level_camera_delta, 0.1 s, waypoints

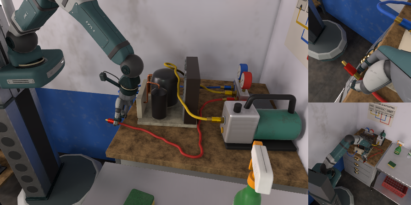R -150 492 649, -34 80 -49, 11 55 83, 8, tips 15 30 124, 16 63 126, 6 43 74. Base. Camera 735, -1 53 85, 100 2 0

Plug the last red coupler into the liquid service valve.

R491494500494514496496t499503500i500495499m500500500 B500500500
